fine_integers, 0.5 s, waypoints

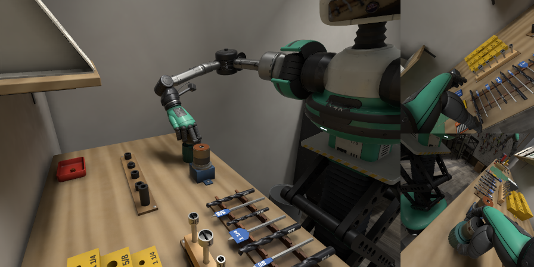R 420 -307 922, -13 -1 -99, -10 100 0, 53, tips 15 12 124, 24 80 125, 6 80 125, -10 40 60, -21 40 54. L 391 324 1103, 0 0 -100, -100 0 0, 96, tips 15 12 123, 21 -106 124, 4 -106 125, -13 -107 122, -28 -104 102. Base. Camera 711 364 1247, -41 -84 -37, -89 45 -2
42014,-30700,92156,1459,-30117,47,5320,1527,1178,12443,2414,7975,12534,570,8023,12539,-979,4007,6024,-2126,3977,5442,39147,32445,110274,22212,-22215,-3,9600,1501,1200,12308,2112,-10566,12424,398,-10620,12530,-1256,-10690,12154,-2816,-10437,10223,0,0,0

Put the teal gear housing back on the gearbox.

42075,-30649,94208,1719,-30095,64,3878,1627,4170,11847,2285,6486,12329,536,6432,12189,-974,4182,5581,-2156,4163,5065,39155,32450,110270,22213,-22222,0,9600,1501,1200,12308,2112,-10566,12424,398,-10620,12530,-1256,-10690,12154,-2816,-10437,10222,8,0,0
